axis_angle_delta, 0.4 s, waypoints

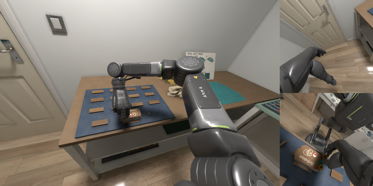R 427 -214 78, 0 0 -100, -95 32 0, 10, tips 14 35 124, 23 60 125, 6 60 125, -10 43 55, -22 42 50. L 405 450 288, 0 0 -100, -100 0 0, 96, tips 15 12 123, 21 -106 124, 4 -106 125, -13 -107 122, -28 -104 102. Base. Head -38 30. Camera 152 -54 470, 59 -53 -61, -60 -79 11

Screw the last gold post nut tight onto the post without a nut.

right position: -0.1 -0.1 -0.1; rotation: 0.00 0.00 -1.00 56.5; gripper: 0.0; thumb: 0.1 0.9 -0.2; index: -0.1 -0.4 -0.1; middle: 0.0 -0.4 -0.2; ring: 0.0 -0.1 0.0; little: 0.1 -0.1 0.0
left position: 0.0 0.0 0.0
base: 0.0 0.0 0.0
